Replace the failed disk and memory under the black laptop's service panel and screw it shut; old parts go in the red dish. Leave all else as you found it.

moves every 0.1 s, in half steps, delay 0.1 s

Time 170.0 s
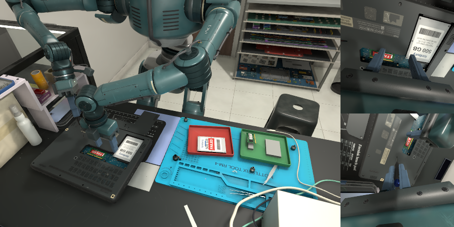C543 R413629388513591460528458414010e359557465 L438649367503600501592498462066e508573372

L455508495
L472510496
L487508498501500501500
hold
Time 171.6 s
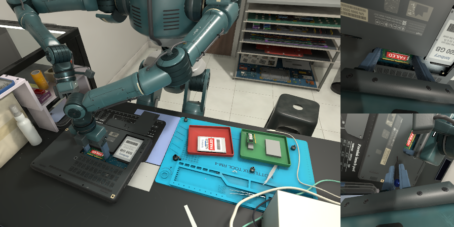C543 R412631388513590459528457414010e359558465 L431655367502600500592498462076e500577378

L497504497501500499460
L497504497501500499460
L500504497501500499460
L499504499500500500490
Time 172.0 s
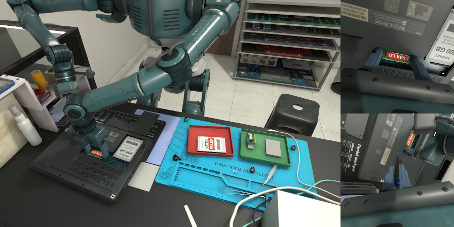C543 R412631388513590458528456414010e359558465 L431655367502600501593499462066e500578379

L499504499500500500490
L499500499501500499490
L497498497
L497492497
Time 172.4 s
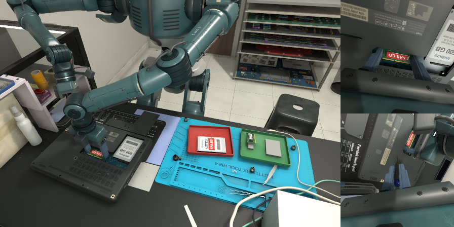C543 R412631388513590458528456415010e359558465 L431655367502600501593498462066e500577378

L499484499
L499476499
L497466497
L500470497
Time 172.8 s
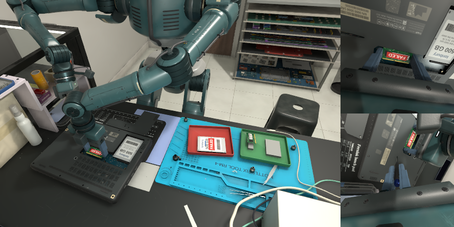C543 R412631388513590458528456415010e359558465 L431652367502600501593499462066e500576378

L499482496
L497486497
L499490499
hold
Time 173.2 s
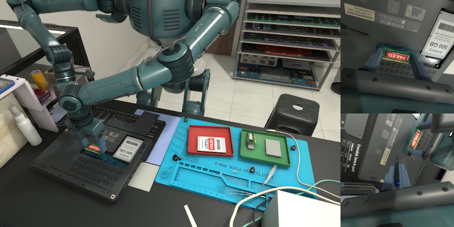C543 R412631388513590458528456415010e359558465 L431647367502600501593498462066e501573376

hold
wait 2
L497504497
L497506494
hold
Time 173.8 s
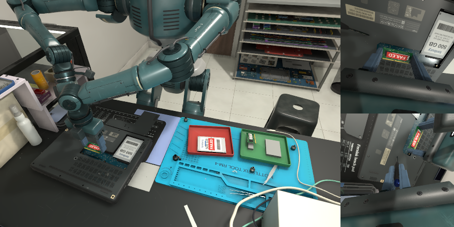C543 R412631388513590458528456415010e359558465 L431647367502600501593498462066e501573376

hold
hold
R499524499 L514500501
R499518499 L534496505
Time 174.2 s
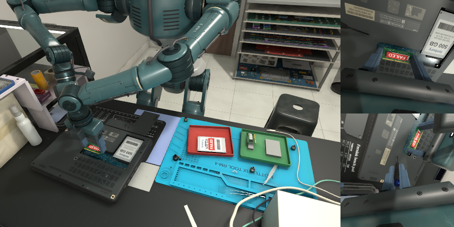C543 R412631388513590458528456415010e359558465 L431647367502600501593498462066e501573377

R499506499 L562490509
R499494499 L584486516
R500480500 L602486521500498500500
R500468500 L612490526500494500500
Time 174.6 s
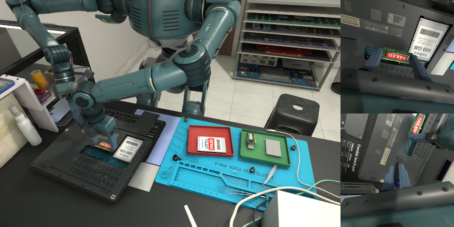C543 R412631387513591460528458414010e359558465 L443645369502600501593499462066e514571369

R500466500 L620498527501488499500
R500466500 L623504527501484499500
R500468500 L626506527500484500500
R500470500 L627506529500484500500
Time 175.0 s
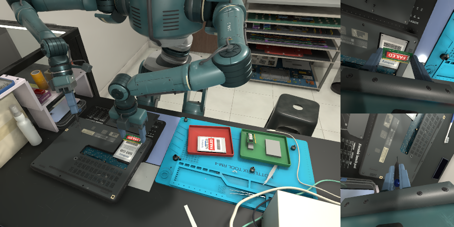C543 R412624387513591460528458413010e359555466 L467644374501600501595499469066e538568363

R500478500e500486503 L626506527499482499500
R500486500 L627508526499482499500
R501494499 L625510526500484500500
L620510527500486500500
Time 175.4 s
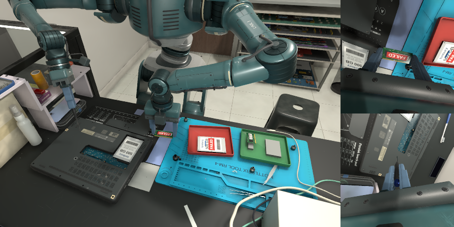C543 R412619387513591460528458413010e359553467 L494645380501600500598499481066e563566365

L613512525500488500500
L605514522500492500500
L595516520
L584516519
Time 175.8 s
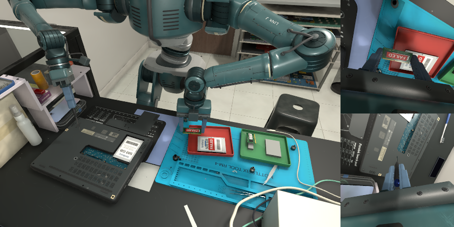C543 R412618387513591460528458413010e359553467 L521648386500600500600500490066e593565380

L563514514
L541508507
L520504504
hold
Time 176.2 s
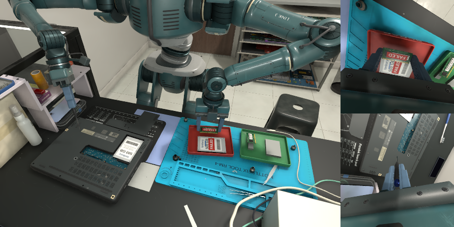C543 R412618387513591460528458413010e359553467 L533650389500600500600500490066e602564389

hold
hold
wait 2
L501498501
hold
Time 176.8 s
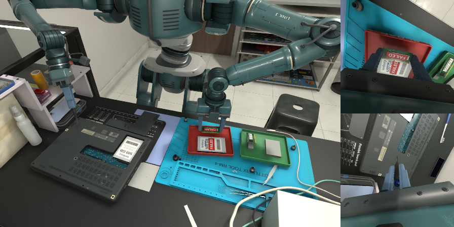C543 R412618387513591460528458413010e359553467 L533650389500600500600500490066e602564389

hold
hold
L499508501
L500516503e492500491
L501524504
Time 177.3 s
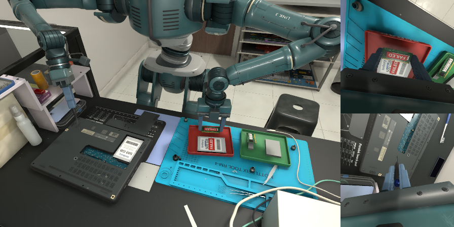C543 R412618387513591460528458413010e359553467 L533650389500600500600500490066e602564389

L501528504
L500528503
L500522500
L500514500
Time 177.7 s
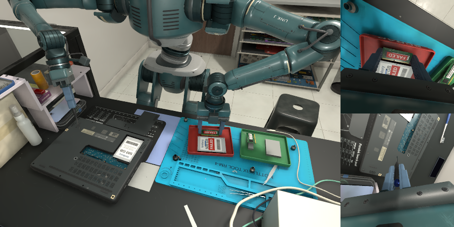C543 R412618387513591460528458413010e359553467 L534657390500600500600500490066e599566386

L500510500500500500500
R500500500
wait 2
L500510500499500501510
L500510500499500501507
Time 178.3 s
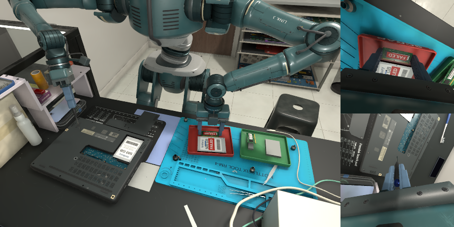C543 R412618388513591460528458413010e359553467 L534657390501600500600499490066e599566386

hold
hold
L506506500501500501500
L506496500
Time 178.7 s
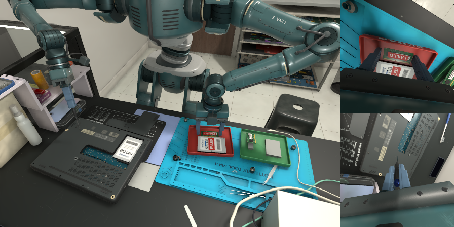C543 R412618388513591460528458413010e359553467 L533657390501600499599499490073e599566386

L510484499499500501500
L514466498497502503500
L532464493493504504500
L554472489488508505500
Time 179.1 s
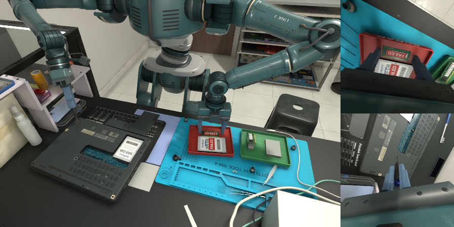C543 R412618387513591460528458413010e359553467 L536652390500600498599500489073e605563392

L575484484487512506462
L586490482483514508500
L592494483483514508500
L592494483481514506500e537476641
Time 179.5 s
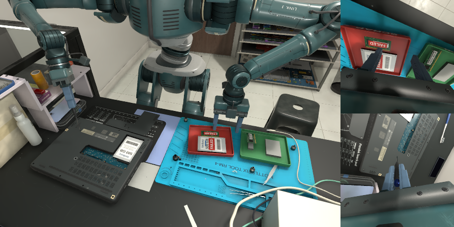C543 R412618387513591460528458413010e359553467 L552649387494599488598503480060e618558419

L583496482483512505500e520482619
L570500486486510505500
L549502491489508502500
L526506496
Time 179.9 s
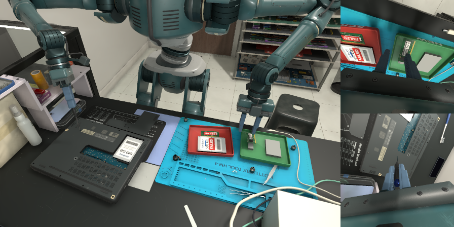C543 R412618387513591460528458413010e359553467 L568648384488597478596505472035e621554439

hold
L501502499
hold
hold
L500506500501498499500
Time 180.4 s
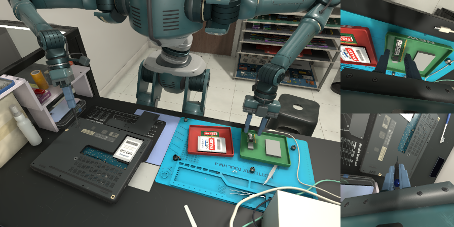C543 R412618387513591460528458413010e359553467 L570649383489597476596504471035e621554439

L500512497500496497500
L500518497500494494500
L500522497500494494500
L500520494502496496500
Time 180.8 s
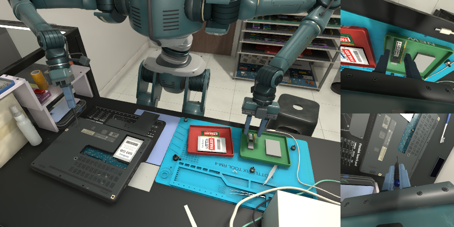C543 R412618387513591460528458413010e359553467 L570652383492597477597502474035e621555435

L500516497
L499510499
Le495494486
hold
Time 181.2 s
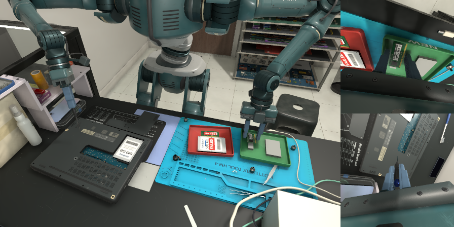C543 R412618387513591460528458413010e359553467 L570655382494597477597500475035e621555431

hold
hold
L500500500500500500489
hold
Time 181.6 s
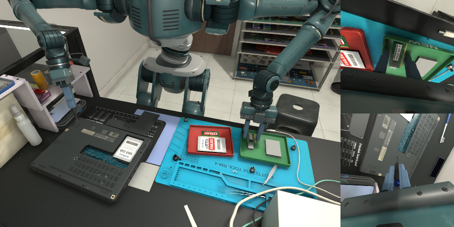C543 R412618387513591460528458413010e359553467 L570655382494597477597500475031e621555431

hold
hold
L500498500
L500494500500500500494
L500488494503500497500
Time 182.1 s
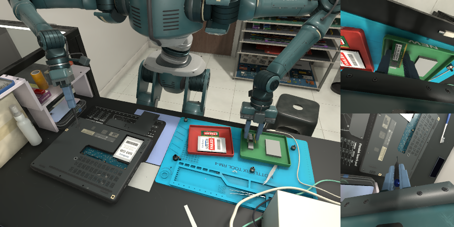C543 R412618387513591460528458413010e359553467 L570654382494597477597500475029e621555431

L498486489507500496500
L494488481516500494500
L493494477525502491500
L491496478526504493500
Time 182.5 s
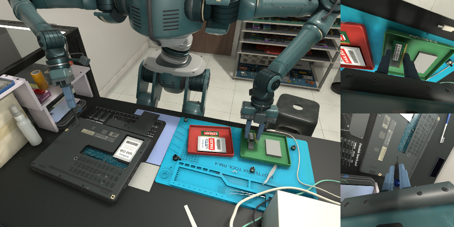C543 R412618387513591460528458413010e359553467 L569652379497599485597499475029e620556424

L492498483520502495500
L496500490513500496500
hold
hold
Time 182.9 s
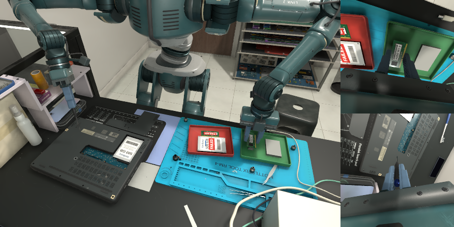C543 R412618387513591460528458413010e359553467 L568652376500600499596499474029e618558417

hold
L500500500
hold
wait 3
L501504499
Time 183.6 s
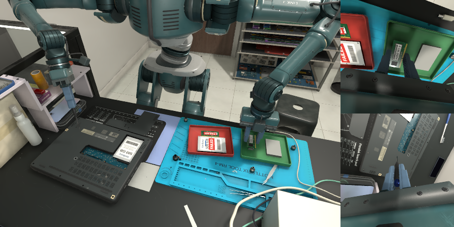C543 R412618387513591460528458413010e359553467 L568652376500600499596499474029e618558417

L504508499
L504512499
L503514497499498501500
L503510497
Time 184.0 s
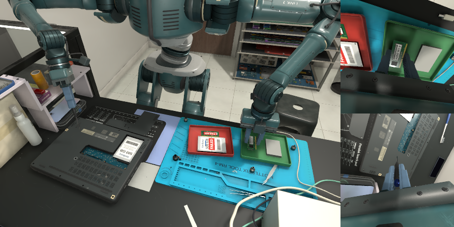C543 R412618387513591460528458413010e359553467 L569654376500600498597500474029e618558416

L501506499
hold
L500504500500500500510
L500504500500500500506
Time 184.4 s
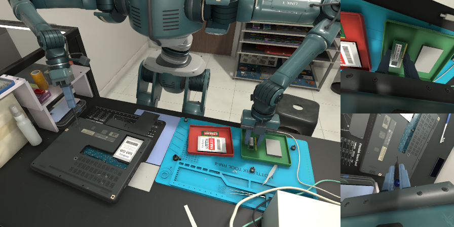C543 R412618387513591460528458413010e359553467 L569654376500600498597500475029e618558416

hold
hold
L500498500
L500494500
L500488500500498500500
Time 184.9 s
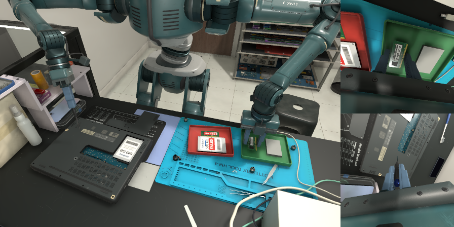C543 R412618387513591460528458413010e359553467 L569655376500600498597500474035e617558416

L500482500500486500500
L500480500501470501500
L500484500501446501500
L500490500501424501540
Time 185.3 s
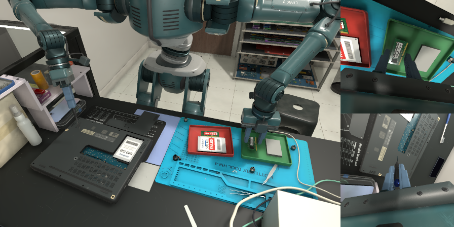C543 R412618387513591460528458413010e359553467 L569651376500600499599500490035e618557418

L500494500501412501540
L500496500500408503538
L500496500500406503500e500502506
L500496500503408503500
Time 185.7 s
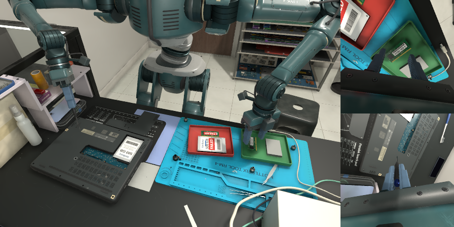C543 R412618387513591460528458413010e359553467 L569650376500600498586501552063e618557419

L500494500503410503500
L500496500500418503500
L500498500500436500500
L500498500500458500500
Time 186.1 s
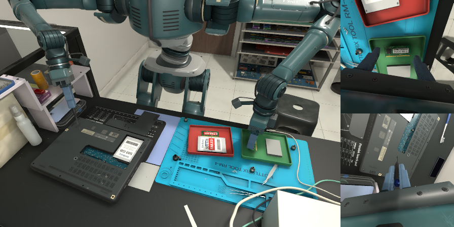C543 R412618387513591460528458413010e359553467 L569649376500600498539502592078e619557420

L500498500501478501500
Re499500499 Le503506506
L500500500500500500500
hold
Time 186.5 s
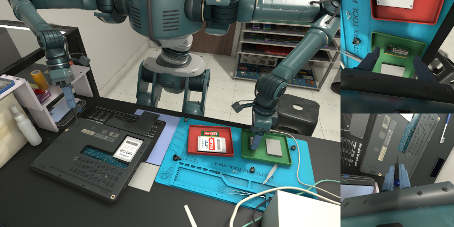C543 R412618387513591460528458413010e359553467 L569648376500600499525501597078e619558420

hold
L500504500
L500510500
L500514500500500497500
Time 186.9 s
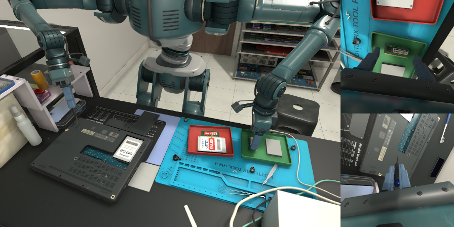C543 R412618387513591460528458413010e359553467 L569649376500600499526501597078e619558420

L501518501
L501518501
L500514500
L500512500
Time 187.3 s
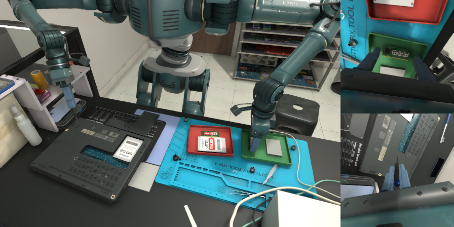C543 R412618387513591460528458413010e359553467 L569653376501600499526501597078e618558417

L500510500
L500508500
hold
L500502500
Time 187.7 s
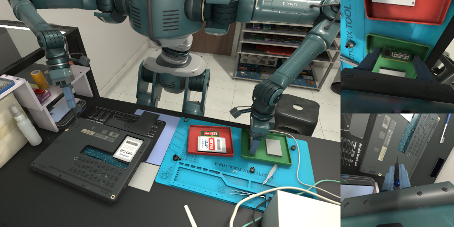C543 R412618387513591460528458413010e359553467 L569654376501600499526501597078e618558416

L500500500500500500482
hold
L500500500
hold
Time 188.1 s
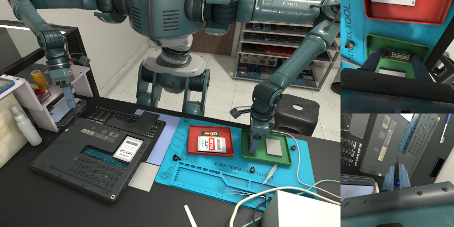C543 R412618387513591460528458413010e359553467 L569655376501600499526501597067e617558416

hold
L500492500
L497484500
L492472500
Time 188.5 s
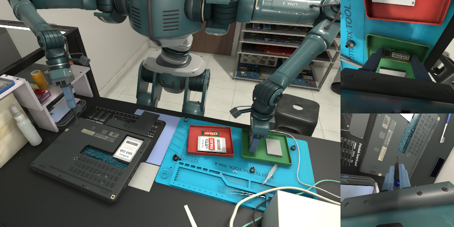C543 R412618387513591460528458413010e359553467 L569653376501600499526501597067e618558417

L479464497
L455462497
L429466496
L407472495501506499500
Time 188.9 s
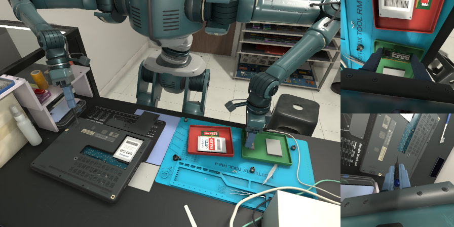C543 R412618387513591460528458413010e359553467 L562646375501600498526501597067e617558416

L396480494501516499500
L387490494500532500500e438508392
L380496495501546501500e420504386
L376500493503556500500
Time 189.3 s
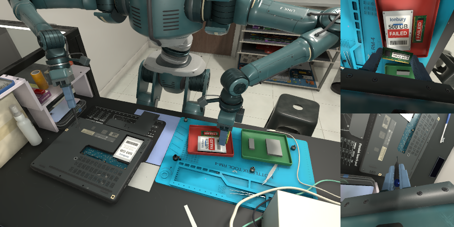C543 R412618387513591460528458413010e359553467 L536643373502600499546500589067e603561390

L376502493503562500500
L373502493501564501500
L373504493500564500500
L371504494500564500500
